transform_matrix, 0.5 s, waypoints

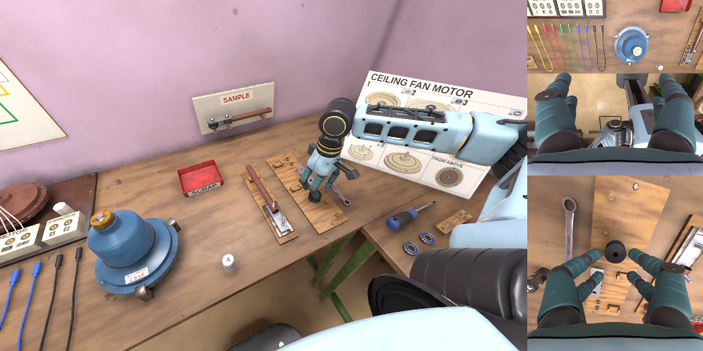R 399 -334 68, 0 0 -100, -23 97 0, 34, tips 19 -26 131, 19 25 131, -19 25 131, -19 -25 131. L 412 240 459, 0 0 -100, 0 -100 0, 112, tips 19 66 131, 19 -66 131, -19 -66 131, -19 66 131. Base. Head -25 47. Camera 125 -34 516, 62 -29 -73, -42 -91 0
right matrix: -0.973 -0.232 -0.003 0.399 -0.232 0.973 0.004 -0.334 0.002 0.005 -1.000 0.068; gripper: 0.034; thumb: 0.019 -0.026 0.131; index: 0.019 0.025 0.131; middle: -0.019 0.025 0.131; ring: -0.019 -0.025 0.131
left matrix: 1.000 0.000 -0.002 0.412 0.000 -1.000 0.000 0.240 -0.002 0.000 -1.000 0.459; gripper: 0.112; thumb: 0.019 0.066 0.131; index: 0.019 -0.066 0.131; middle: -0.019 -0.066 0.131; ring: -0.019 0.066 0.131
base: 0.000 0.000 0.000
head: -0.436 0.821

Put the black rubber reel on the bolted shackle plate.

right matrix: -0.973 -0.231 -0.005 0.397 -0.231 0.973 0.007 -0.334 0.003 0.008 -1.000 0.025; gripper: 0.035
left matrix: 1.000 0.000 -0.002 0.412 0.000 -1.000 -0.001 0.240 -0.002 0.001 -1.000 0.459
head: -0.429 0.811
